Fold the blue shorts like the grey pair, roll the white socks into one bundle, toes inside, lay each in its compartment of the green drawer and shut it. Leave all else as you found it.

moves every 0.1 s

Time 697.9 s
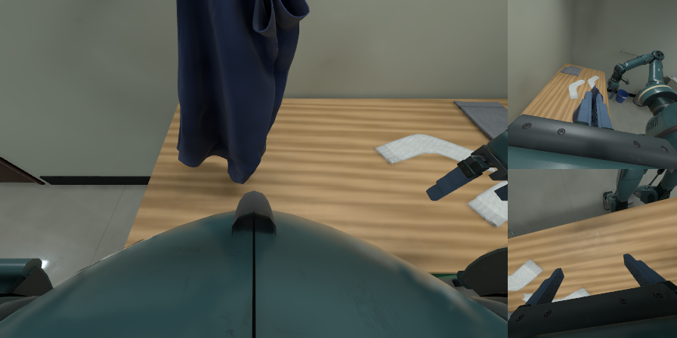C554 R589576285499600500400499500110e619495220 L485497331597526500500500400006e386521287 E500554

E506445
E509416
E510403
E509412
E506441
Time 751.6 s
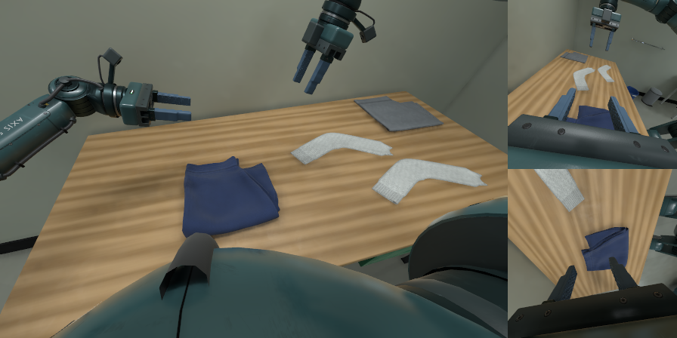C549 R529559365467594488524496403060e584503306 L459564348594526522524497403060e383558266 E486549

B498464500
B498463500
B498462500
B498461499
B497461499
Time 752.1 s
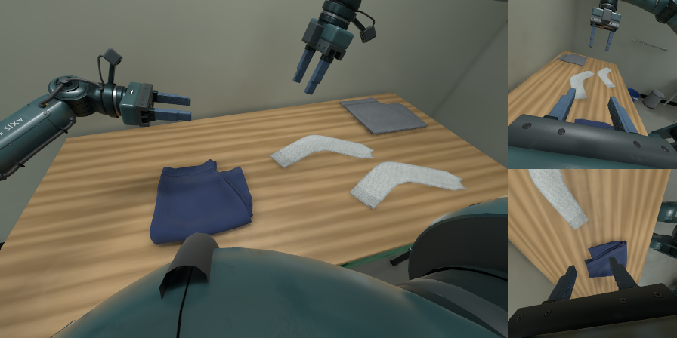C549 R529559365467594488524496403060e586503307 L459564348594526522524497403060e385558267 E486549

B497461500
B497460500
B498459500
B498459500
B498459500
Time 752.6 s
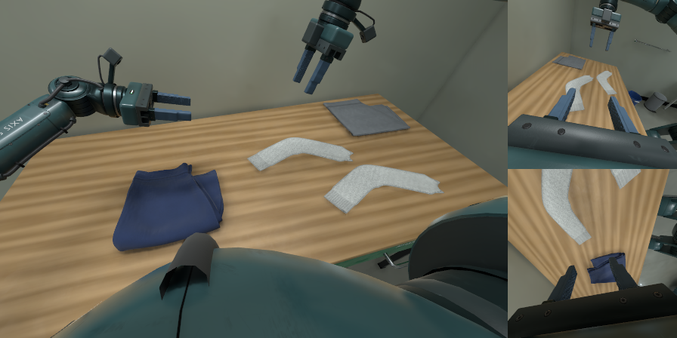C549 R529559365467594488524496403060e583503306 L459564348594526522524497403060e383558266 E486549

B497459500
B497459500
B497459499
B498460499
B498460500
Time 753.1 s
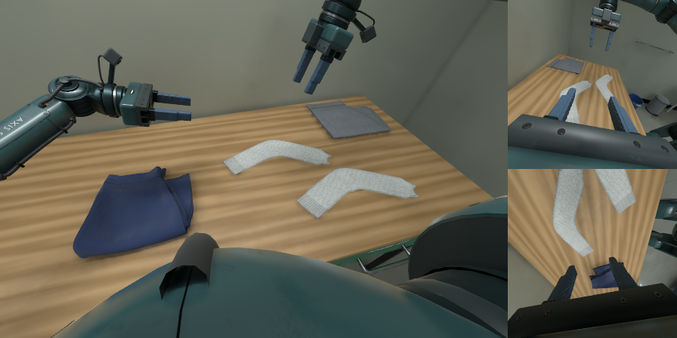C549 R529559365467594488524496403060e583503306 L459564348594526522524497403060e383558266 E486549

B497460500
B497460500
B498461500
B498462500
B498463500
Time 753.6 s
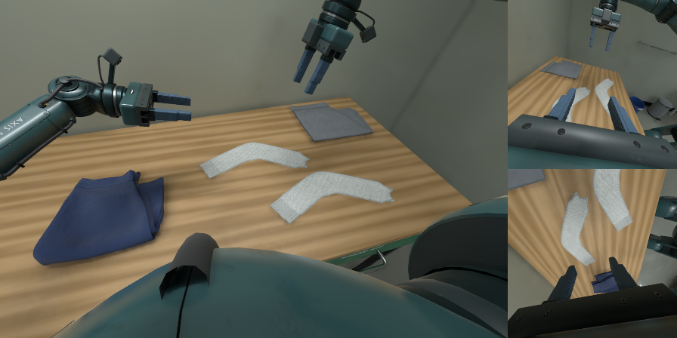C549 R529559365467594488524496403060e585503307 L459564348594526522524497403060e385558267 E486549

B497463500
B497464500
B498465499
B498467499
B498468500
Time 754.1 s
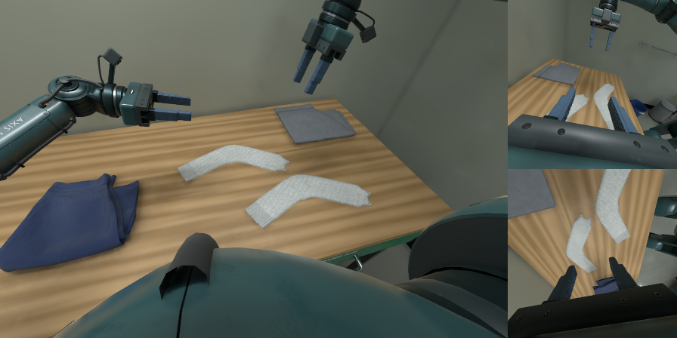C549 R529559365467594488524496403060e583503306 L459564348594526522524497403060e383558266 E486549

B498470500
B498471500
B498472500
B499473500
B499475500
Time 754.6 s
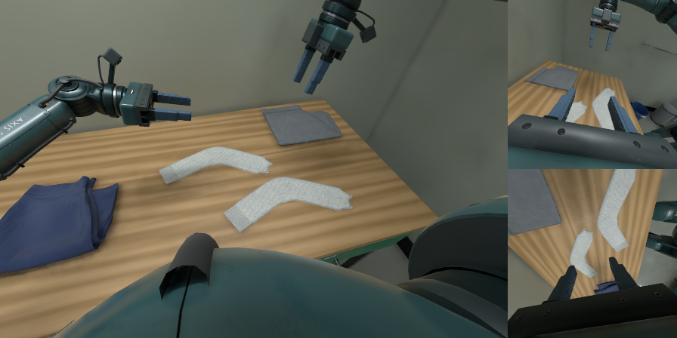C549 R529559365467594488524496403060e583503306 L459564348594526522524497403060e383558266 E486549

B499477500
B498479500
B498481500
B499482500
B499484500
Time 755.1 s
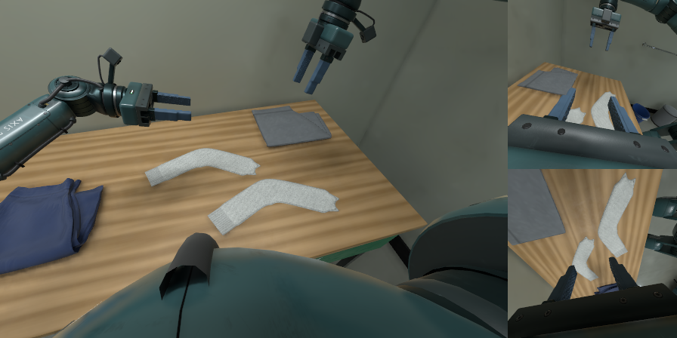C549 R529559365467594488524496403060e583503306 L459564348594526522524497403060e383558266 E486549

B499486500
B499488500
B500489500
B500491499
B500494499
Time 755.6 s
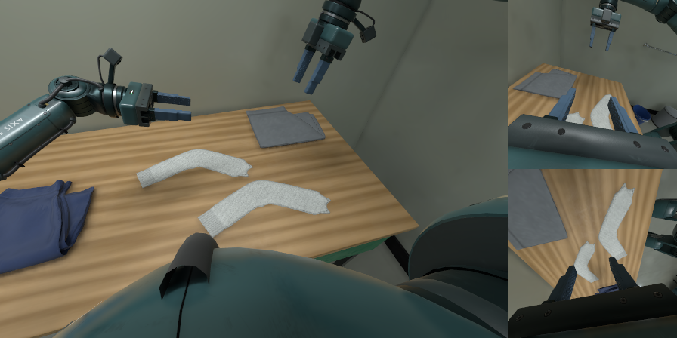C549 R529559365467594488524496403060e583503306 L459564348594526522524497403060e383558266 E486549

B499496500
hold
hold
hold
E502500
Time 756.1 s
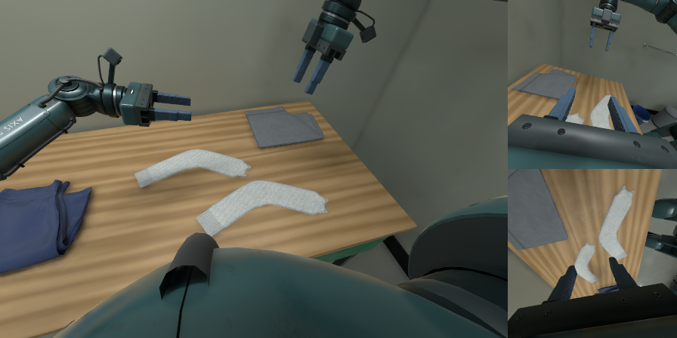C549 R529559365467594488523496403060e584503306 L459564348594526522524497403060e383558266 E486549

E516503
E539508
E556511
E554511
hold
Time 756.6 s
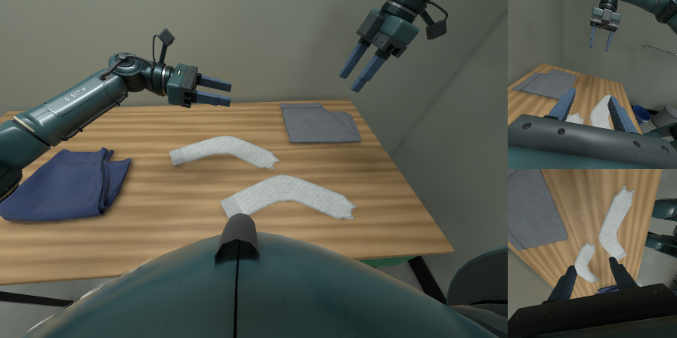C551 R554558357465594495505496400060e597503289 L483563354596526504506497400060e393557287 E497551

hold
hold
hold
hold
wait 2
L500502499498498501500
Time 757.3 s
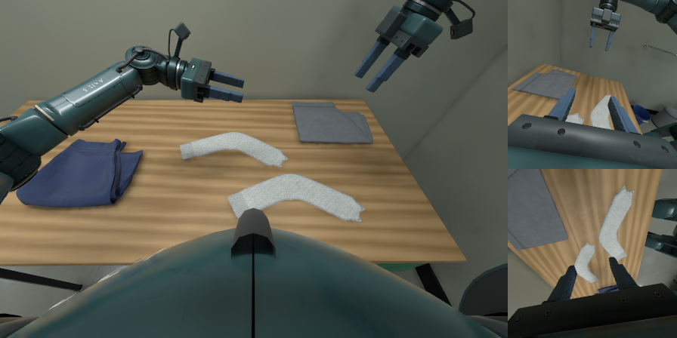C551 R562558354465594497499496400060e600502283 L490563354597526499500497400060e396557293 E500552

L500505497496495502500
L500507496495493503500
L501507496495493504500
L501508496495492504500
L500508495494492504500
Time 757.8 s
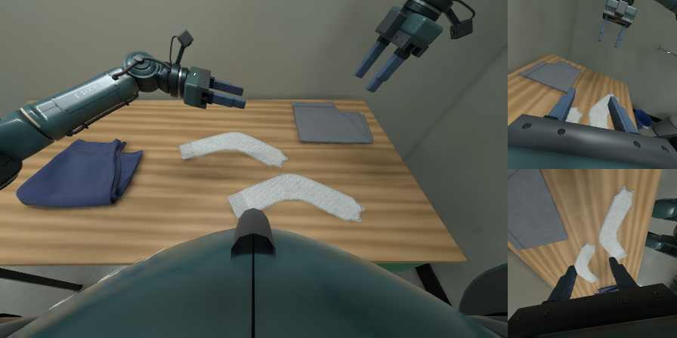C551 R562558354465594497499496400060e600502283 L491567352594532509514487402060e392555291 E500552

L500509494493491505500
L500510494492490505497
L500511493492490505500
L500512493492489506500
L500512493491488506500
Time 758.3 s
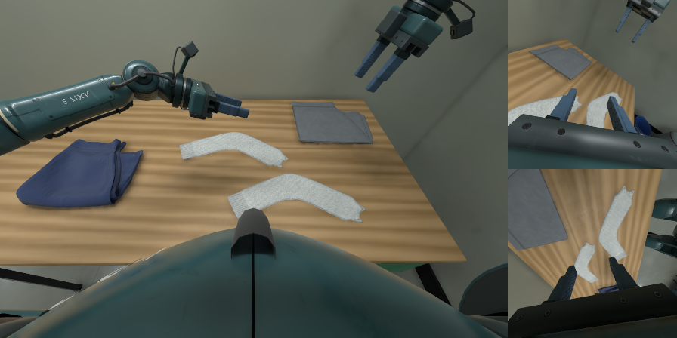C551 R562558354465594497499496400060e601502283 L491573348588544521534475409057e387549288 E500552

L500513493491488506500
L500513492491488507500
L500513492490487507500
L499514491490487507500
L499514491490487507500e507471505
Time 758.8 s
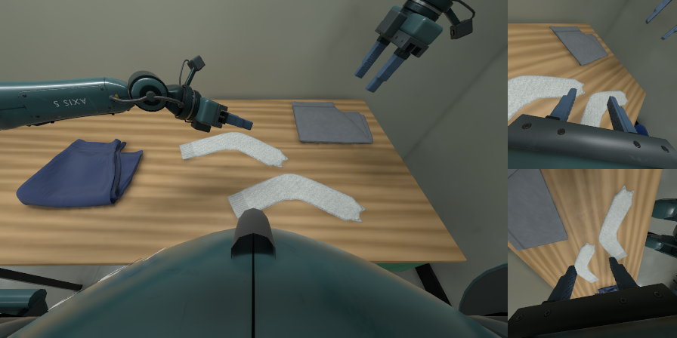C551 R562558354465594497499496400060e600502283 L490580344575558531557466425057e386536289 E500552

L499514491489486506500e508473505
L499514491489485506500
L499515490489485507500
L499514490490486507497
L499514489489486507500
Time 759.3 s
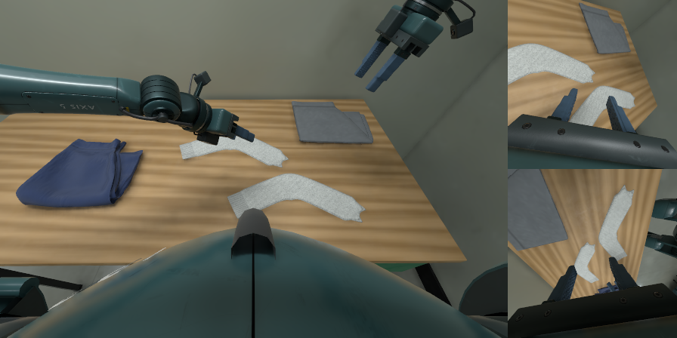C551 R562557354465594497499496400060e600502283 L490587339560572535576462447054e391526292 E500552

L499514489489485507500
L500514489490486507500
L499515489490486506500
L499514489489486506500
L499514488489486507500
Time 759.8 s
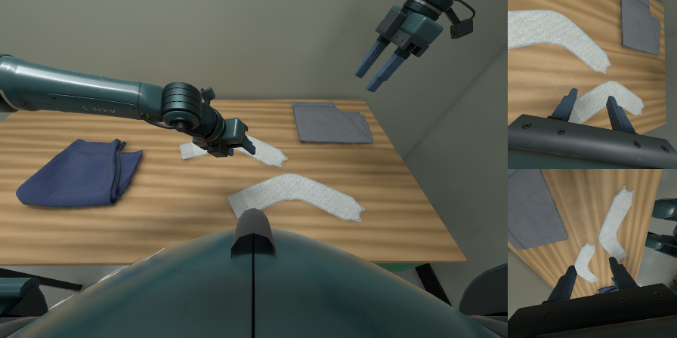C551 R562557354465594497499496400060e601502283 L489595332539586532592466479054e398525297 E500552

L499513488490487507500e518495510
L499513488490487506500e517496509
L499512489491487506500
L499513488491488506500
L500512489491489506500
